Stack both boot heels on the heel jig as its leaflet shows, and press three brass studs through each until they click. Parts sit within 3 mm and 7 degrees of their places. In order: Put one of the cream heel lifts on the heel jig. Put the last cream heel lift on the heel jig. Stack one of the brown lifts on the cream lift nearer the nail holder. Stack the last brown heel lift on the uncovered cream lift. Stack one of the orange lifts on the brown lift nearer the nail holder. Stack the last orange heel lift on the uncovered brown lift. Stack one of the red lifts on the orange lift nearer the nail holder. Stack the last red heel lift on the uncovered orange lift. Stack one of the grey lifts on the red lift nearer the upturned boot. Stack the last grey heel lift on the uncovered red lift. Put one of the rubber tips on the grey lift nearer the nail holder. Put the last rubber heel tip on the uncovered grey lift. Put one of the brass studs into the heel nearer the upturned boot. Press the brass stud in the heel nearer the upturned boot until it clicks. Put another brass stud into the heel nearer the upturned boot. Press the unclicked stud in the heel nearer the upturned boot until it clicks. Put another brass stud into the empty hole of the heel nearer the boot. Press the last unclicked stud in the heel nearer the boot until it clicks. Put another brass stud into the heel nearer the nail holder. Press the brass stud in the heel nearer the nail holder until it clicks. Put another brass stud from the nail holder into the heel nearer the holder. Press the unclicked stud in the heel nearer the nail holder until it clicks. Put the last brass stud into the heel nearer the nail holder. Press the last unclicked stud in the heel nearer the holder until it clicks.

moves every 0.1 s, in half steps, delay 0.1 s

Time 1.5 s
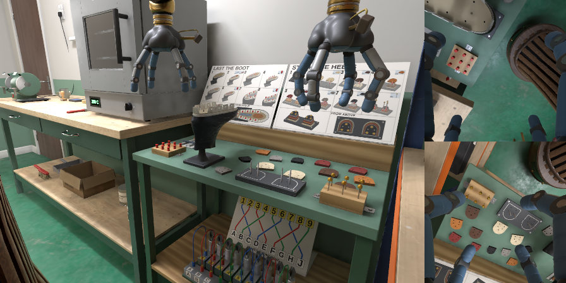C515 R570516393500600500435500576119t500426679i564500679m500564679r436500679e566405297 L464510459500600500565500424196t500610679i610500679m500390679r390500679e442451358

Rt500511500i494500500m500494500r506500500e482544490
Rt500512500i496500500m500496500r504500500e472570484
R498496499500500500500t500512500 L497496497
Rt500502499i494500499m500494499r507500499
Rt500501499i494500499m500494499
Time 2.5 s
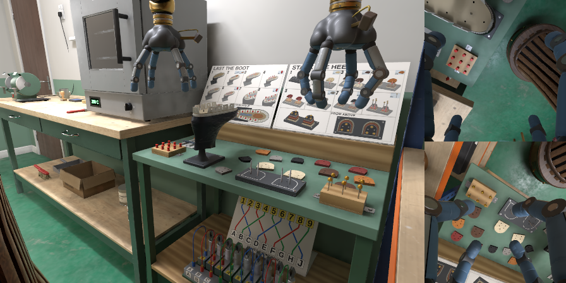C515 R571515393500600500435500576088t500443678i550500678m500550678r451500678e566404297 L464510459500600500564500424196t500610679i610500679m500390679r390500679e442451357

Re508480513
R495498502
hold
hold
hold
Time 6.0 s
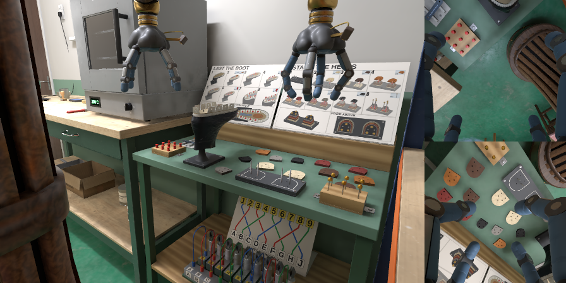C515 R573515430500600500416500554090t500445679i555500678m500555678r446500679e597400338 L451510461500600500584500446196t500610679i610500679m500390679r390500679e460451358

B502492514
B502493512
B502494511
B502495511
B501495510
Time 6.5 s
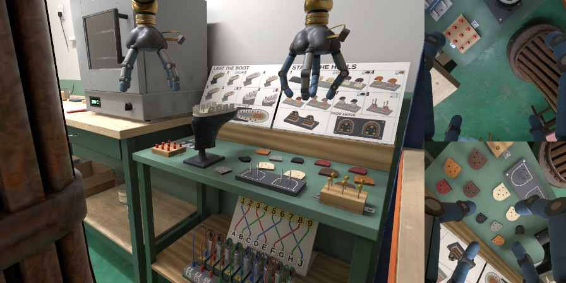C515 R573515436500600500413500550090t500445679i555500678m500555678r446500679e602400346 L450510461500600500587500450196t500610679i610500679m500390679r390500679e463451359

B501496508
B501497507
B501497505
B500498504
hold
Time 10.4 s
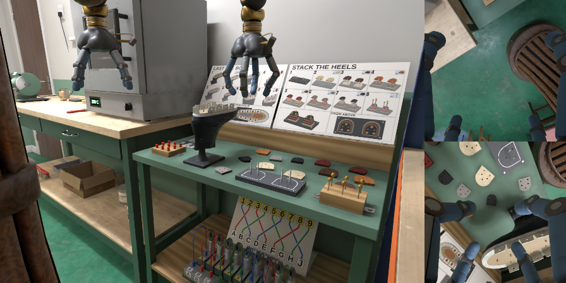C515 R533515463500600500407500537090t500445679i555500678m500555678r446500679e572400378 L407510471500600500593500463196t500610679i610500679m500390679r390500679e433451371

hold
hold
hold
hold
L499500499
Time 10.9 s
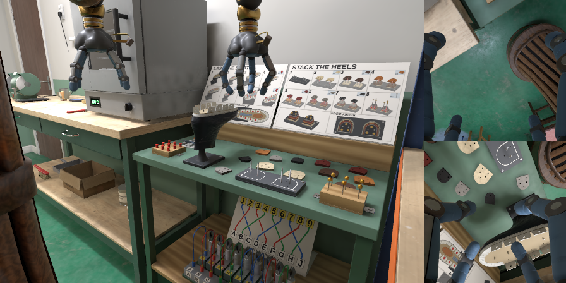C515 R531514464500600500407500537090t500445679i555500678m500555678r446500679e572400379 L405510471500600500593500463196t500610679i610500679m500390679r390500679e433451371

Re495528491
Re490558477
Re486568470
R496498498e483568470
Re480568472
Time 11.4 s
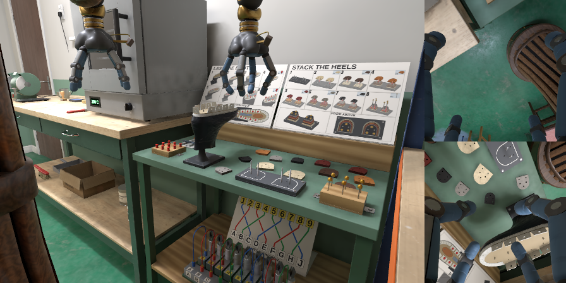C515 R530514464500600500407500537090t500445679i555500678m500555678r446500679e570410374 L405510471500600500593500463196t500610679i610500679m500390679r390500679e433451372

Re477566475
Re474564478
Re471564480
Re468564483
Re464562484 L496498498
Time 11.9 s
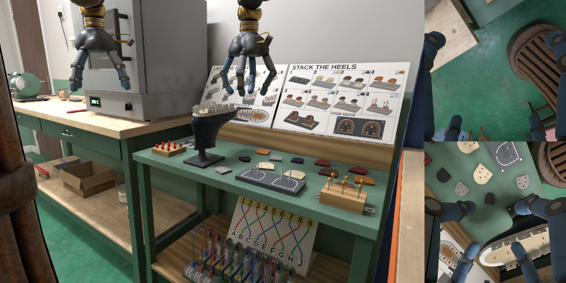C515 R531514464500600500407500537090t500445679i555500678m500555678r446500679e564428366 L405510471500600500593500463196t500610679i610500679m500390679r390500679e433451372

Re461560487
Re461558490
Re459556491
Re456554494
Re453552497
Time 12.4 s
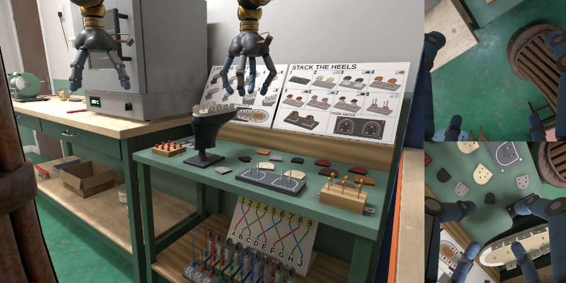C515 R531514464500600500407500537090t500445679i555500678m500555678r446500679e553444362 L405510471500600500593500463196t500610679i610500679m500390679r390500679e433451372

Re453550500
Re452548501
Re452544504
Re452542504
Re452540507
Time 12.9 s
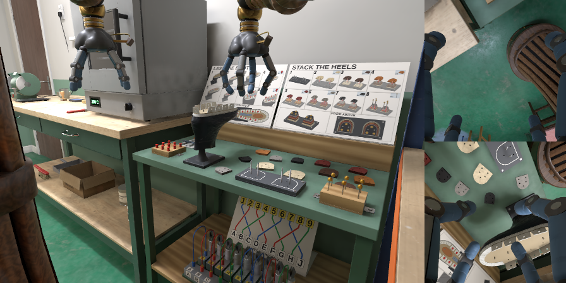C515 R531514464500600500407500537090t500445679i555500678m500555678r446500679e540458361 L405510471500600500593500463196t500610679i610500679m500390679r390500679e433451372

R497498500e450536508
Re450532511
Re450530511
Re451530512
Re454526512
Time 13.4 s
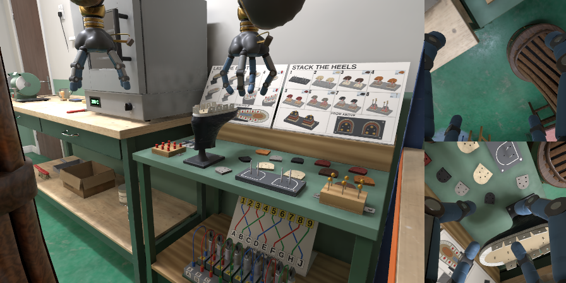C515 R531514464500600500407500537090t500445679i555500678m500555678r446500679e526468362 L405510471500600500593500463196t500610679i610500679m500390679r390500679e433451371

Re456522514
Re460518513
hold
hold
R499498499
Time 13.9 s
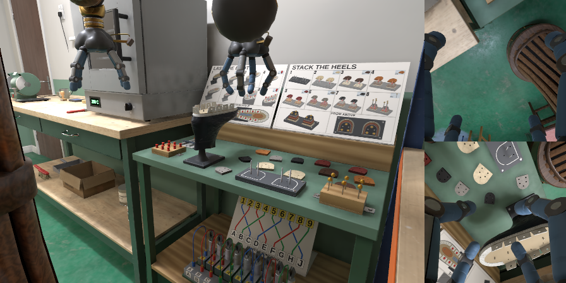C515 R530514464500600500407500537090t500445679i555500678m500555678r446500679e515474365 L405510471500600500593500463196t500610679i610500679m500390679r390500679e433451371

hold
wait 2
B500497501
B501488504
B503476507
B504466509
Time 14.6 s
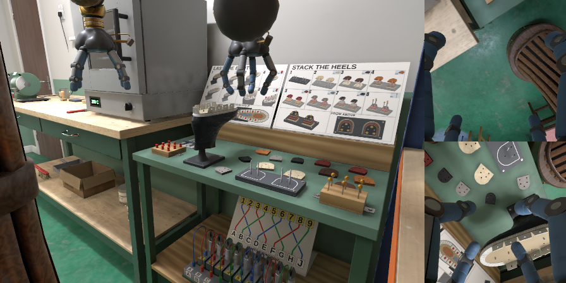C515 R531514464501600500407501537090t500445679i555500678m500555678r446500679e517474365 L405510471501600500593500463196t500610679i610500679m500390679r390500679e435451371

B505458511
B506452512
B506450513
B506452513
B506455512
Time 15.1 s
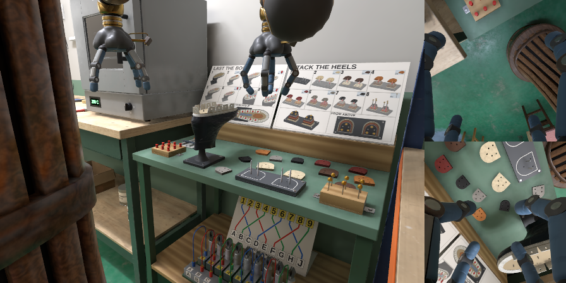C515 R551515463500600500405500533090t500445679i555500678m500555678r446500679e539474364 L424510465500600500594500467196t500610679i610500679m500390679r390500679e457451367

B505461510
B503470508
B502480506
B501490503
hold
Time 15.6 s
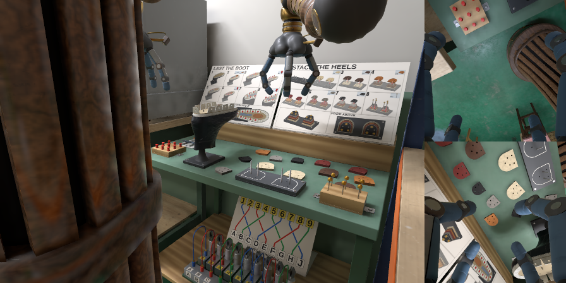C515 R565515464500600500404500529090t500445679i555500678m500555678r446500679e557474364 L439510461500600500596500471196t500610679i610500679m500390679r390500679e475451364

hold
hold
hold
hold
R498494494500502500500 L471500492
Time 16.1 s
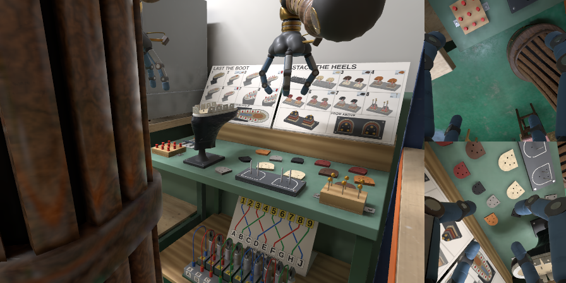C515 R564514464500600500404500529090t500445679i555500678m500555678r446500679e558474364 L438510461500600500596500471196t500610679i610500679m500390679r390500679e476451364

R490492490497508500500 L432500487
R477520480493520501500 L405502482
R467554470490530503500t500497499i502500500m500502500r497500500 L392502482
R465576464488536501500i503500500r496500500 L390502482
R467584465487536500500t500498500m500502500r497500500 L393502479
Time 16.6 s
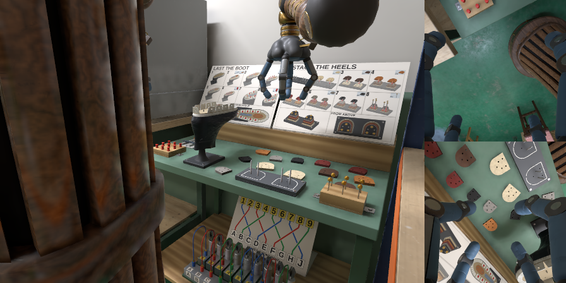C515 R561520460499600496409501542091t500445679i555500678m500555678r445500679e552477363 L421511457500600501596500471196t500610679i610500679m500390679r390500679e470457367

R469588466487536500500 L394502478e464532538
R469586466486536498500 L397500478
R467586467486536498500 L411500483
R465586469488534497500 L430502488
R467586470486534495500 L461502492
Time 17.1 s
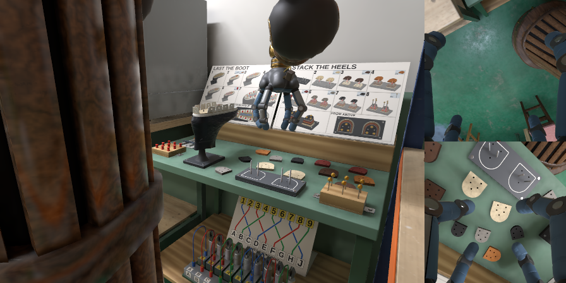C515 R553544450495599484430508571095t500443679i558500679m500557679r443500679e537482359 L394511452501600501596500470196t500610679i610500679m500390679r390500679e459466376

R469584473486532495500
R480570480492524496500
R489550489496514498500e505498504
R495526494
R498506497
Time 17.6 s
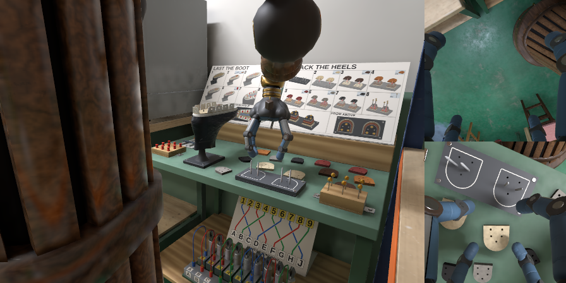C515 R546565444492597475450518585095t500443679i558500679m500557679r443500679e532483360 L389511452500600500596500471196t500610679i610500679m500390679r390500679e457468378

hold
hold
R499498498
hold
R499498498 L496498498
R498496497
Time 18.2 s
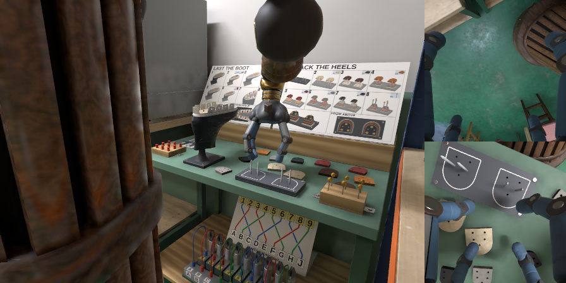C515 R546566444492597475450518585095t500443679i558500679m500557679r443500679e532483360 L389511452500600500596500471196t500610679i610500679m500390679r390500679e457468378

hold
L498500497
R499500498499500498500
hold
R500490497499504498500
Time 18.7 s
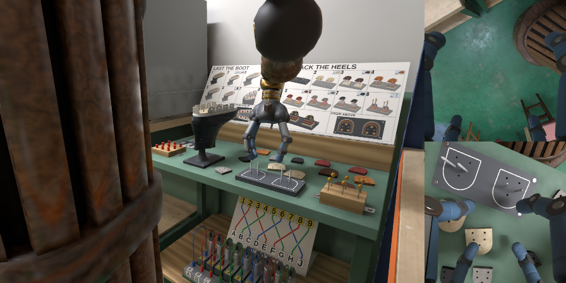C515 R546566444493597475450518585095t500443679i558500679m500557679r443500679e532483360 L389511451500600500596500471196t500610679i610500679m500390679r390500679e457468378

R502476496500512497500
R508472494499528493500
R514480489497550487500
R517488487495564484500
R517496487494568482500
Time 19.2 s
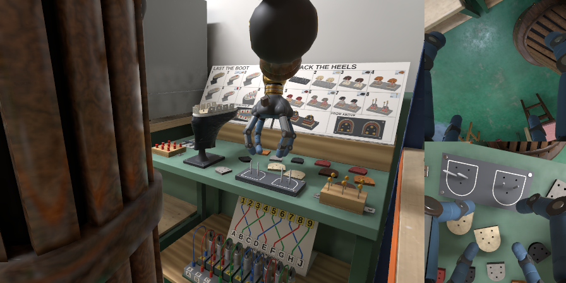C515 R548561443493597476472521594095t500443679i558500679m500557679r443500679e530483359 L389511451500600500596500471196t500610679i610500679m500390679r390500679e457468378

R517500489492568481500
R512500493494568482500
R510500497495568481500
R509502498495568481500
R508504501495568481500
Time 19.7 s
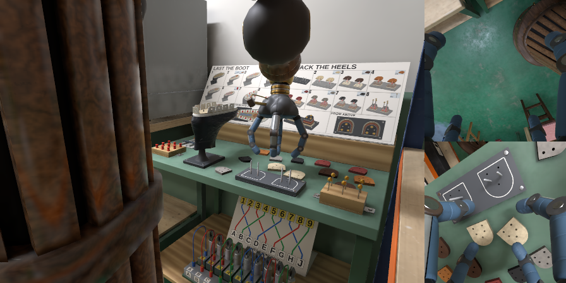C515 R553561441493597475539526588095t500443679i558500679m500557679r443500679e528484359 L389511452500600500596500471196t500610679i610500679m500390679r390500679e457468378

R508508504495568481500e516496508
R506514505496558485500
R505520504500538490500
R500518500501520494500
hold
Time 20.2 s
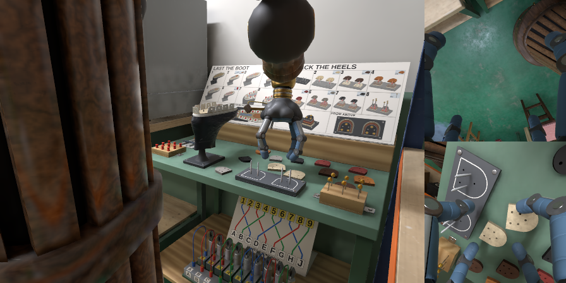C515 R555565442493596475583519552095t500443679i558500679m500557679r443500679e530483361 L389511452500600500596500471196t500610679i610500679m500390679r390500679e457468378

hold
R497498500
hold
R499502498
R499506498
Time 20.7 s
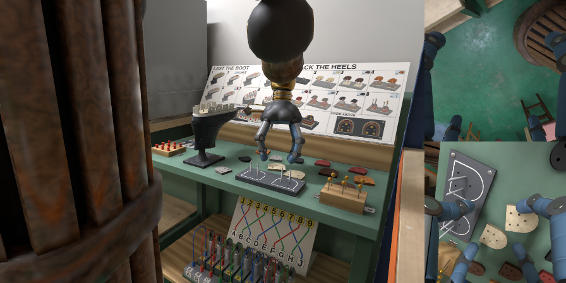C515 R555566442493597475585519550095t500443679i558500679m500557679r443500679e530483361 L389511451500600500596500471196t500610679i610500679m500390679r390500679e457468378

R499508498
R499508498
R497508500
R497510500
R498510497
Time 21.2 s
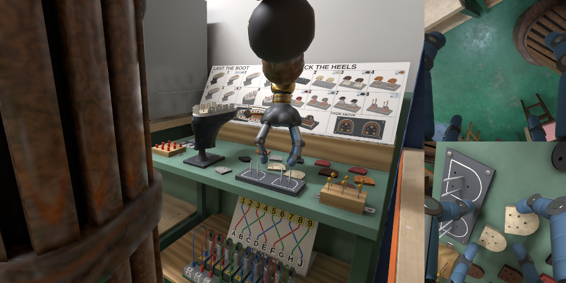C515 R555569442493597475585519550095t500443679i558500679m500557679r443500679e530483361 L389511451500600500596500471196t500610679i610500679m500390679r390500679e457468378

R498508497
R497508500
R497508500
R497506500
R499504498
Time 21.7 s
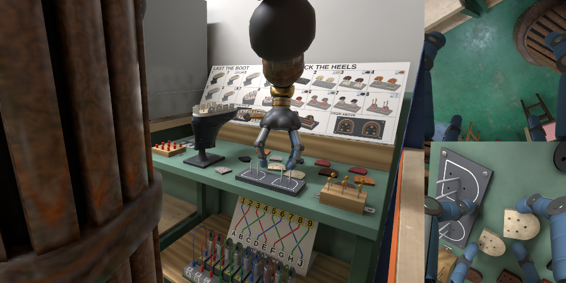C515 R555572442493597475585519550095t500443679i558500679m500557679r443500679e531483362 L389511451500600500596500471196t500610679i610500679m500390679r390500679e457468378

R499502498
R499502498
R499504498
R499504498
R499504498
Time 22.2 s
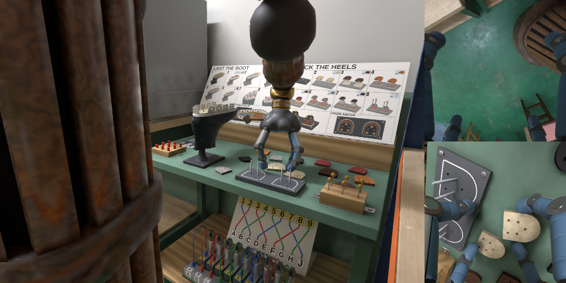C515 R555573442493597475585519550094t500443679i558500678m500557678r443500679e531483362 L389511451500600500596500471196t500610679i610500679m500390679r390500679e457468378

R499506498m500501501
R499498498i500501501
Rm501502501
Rm501502501
hold
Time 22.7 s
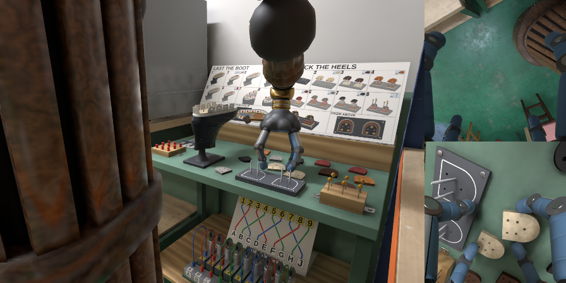C515 R555573442494597475585518550094t500443679i558500679m499557679r443500679e531483362 L389511452500600500596500471196t500610679i610500679m500390679r390500679e457468378

Rm501503501
R498500497
hold
R498498497497500500500
R498496497t500504500i496500500m501497500r503500500
R499496498t500509500i491500500m500490500r509500500
R500498503t500512500i488500500m500487500r512500500
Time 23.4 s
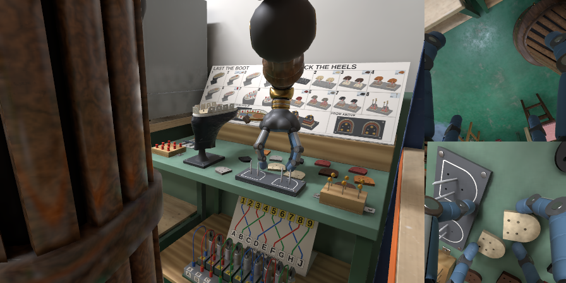C515 R555573442494596474585519550094t500444679i557500679m500558679r443500679e531483362 L389511451500600500596500471196t500610679i610500679m500390679r390500679e457468378

R501500504t500512500i487500500m500487500r512500500
R500500503t500512500i487500500m500487500r512500500
Rt500512500i486501499m501486499r512500500
Rt500505500i487503499m502486499r511500500
Rt500505500i498504499m504498499r505500500
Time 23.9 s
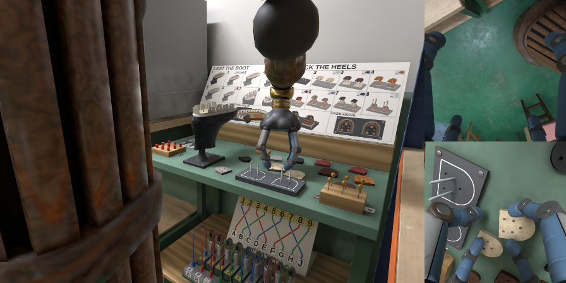C515 R555573443494596474585519550061t500462679i544496680m496543680r460500679e532482363 L389511451500600500596500471196t500610679i610500679m500390679r390500679e457468378

Rt500501500i494505498m505494498r501500500
Rt500504499i490505496m505490496r503500498
Rt500503498i488505496m505488496r504500498
Rr504500498
hold
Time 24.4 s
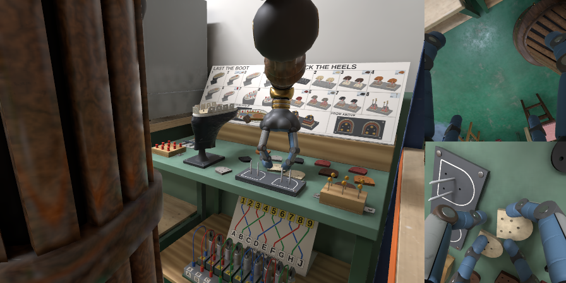C515 R555573443494596474585519550053t500469678i542494680m494541680r468500677e532482363 L389511451500600500596500471196t500610679i610500679m500390679r390500679e457468378

R496494498500502500500
R494480495500504500500
R484460489498508501500
R464438477498518501500
R445430462498528501500
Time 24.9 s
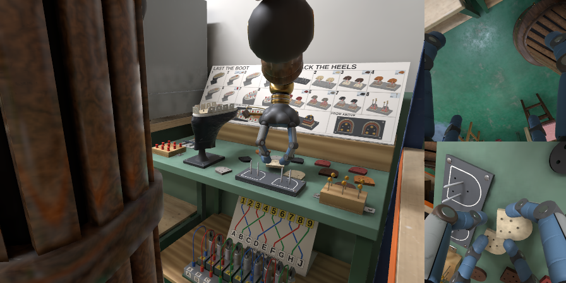C515 R553567442492596474587519545052t500469677i542494680m494541680r469500677e530483361 L389511452500600500596500471196t500610679i610500679m500390679r390500679e457468378

R430440446497532500500
R424458438499532498500
R425476436499528498500
R436490443498524497500
R460502465498514497500
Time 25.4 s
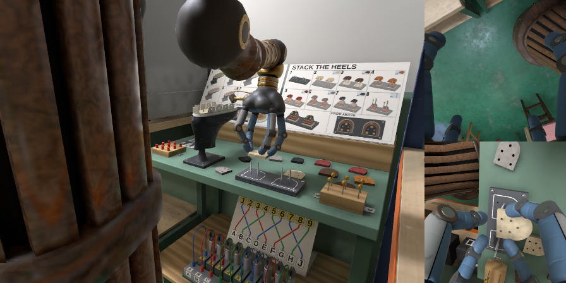C515 R534555427485597478596519519052t500469677i542494680m494541680r469500677e502485349 L388511451500600500596500471196t500610679i610500679m500390679r390500679e457468378

R483508485499506498500
hold
hold
hold
hold
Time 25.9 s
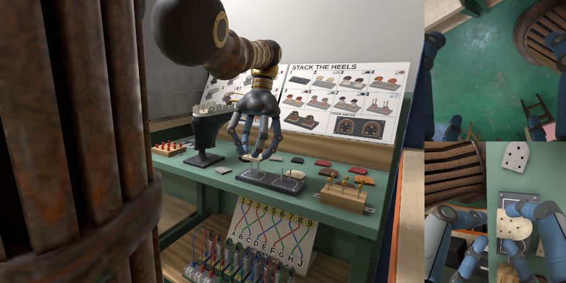C515 R531556424485597479597518514052t500469677i542494680m494541680r469500677e494484346 L389511452500600500596500471196t500610679i610500679m500390679r390500679e457468378

hold
hold
hold
hold
R500502497502498499500
R502506496503498498500
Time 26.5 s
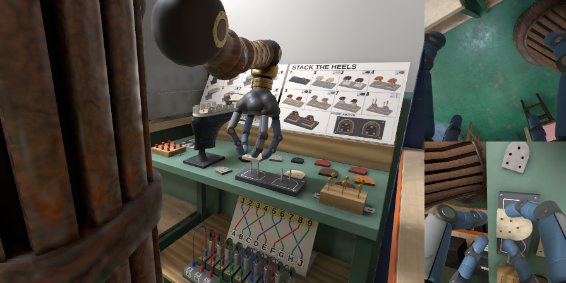C515 R531556424485597479597518514052t500469677i542494680m494541680r469500677e494484346 L389511452500600500596500471196t500610679i610500679m500390679r390500679e457468378

R500508497
R499508498502500499500
R497508500
R497510500
R499512498
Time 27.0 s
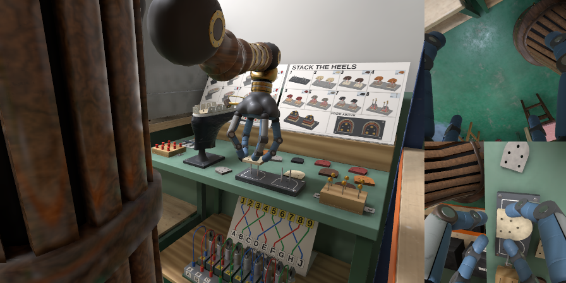C515 R531559424487597480597517515052t500469677i542494680m494541680r469500677e493484345 L388511451500600500596500471196t500610679i610500679m500390679r390500679e457468378

R500516497
R499522498
R499528498
R499530498
R500526497
